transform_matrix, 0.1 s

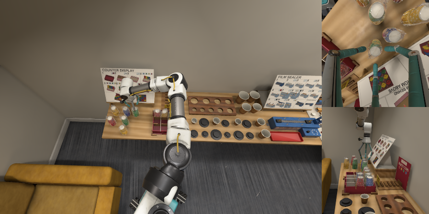R 530 -492 131, 0 0 -100, 76 -65 0, 61, tips 0 -37 199, 32 18 199, -32 19 199. Base. Head -59 60. Camera 10 -69 1213, 26 -43 -87, -86 -52 0
matrix: 0.646 0.763 -0.001 0.530 0.763 -0.646 0.000 -0.492 0.000 0.000 -1.000 0.131; gripper: 0.061; thumb: 0.000 -0.037 0.199; index: 0.032 0.018 0.199; middle: -0.032 0.019 0.199
base: 0.000 0.000 0.000
head: -1.029 1.039

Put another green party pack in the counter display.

matrix: 0.646 0.763 -0.001 0.530 0.763 -0.646 0.000 -0.493 -0.001 0.000 -1.000 0.120; index: 0.031 0.018 0.199
